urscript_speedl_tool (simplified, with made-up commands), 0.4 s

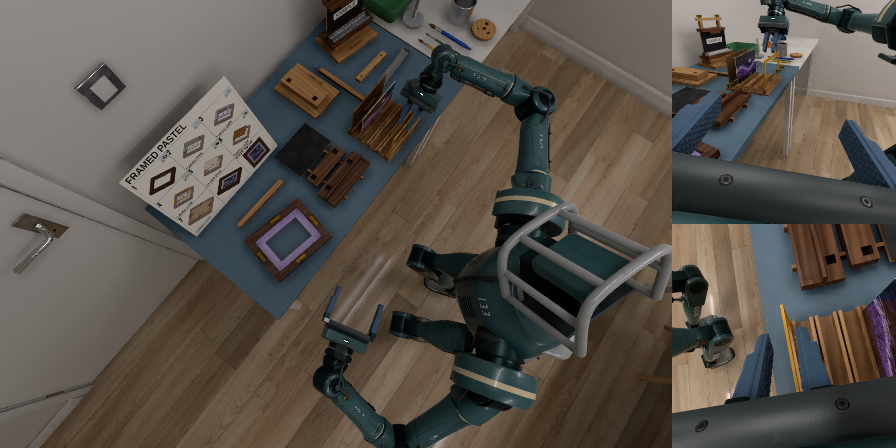R 217 982 565, -37 79 -49, -79 1 61, 22. L 62 929 27, 37 7 93, 90 20 -38, 110. Base. Camera 1154, 0 97 24, 100 0 0

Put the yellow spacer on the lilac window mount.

right: speedl(in_tool([-0.028, 0.003, 0.033, 0.00, 0.00, 0.00]), a=5)
right: rq_move(203)
left: speedl(in_tool([0.000, 0.000, 0.000, 0.00, 0.00, 0.00]), a=5)
left: rq_move(0)
set_base([0.000, 0.000, 0.000])
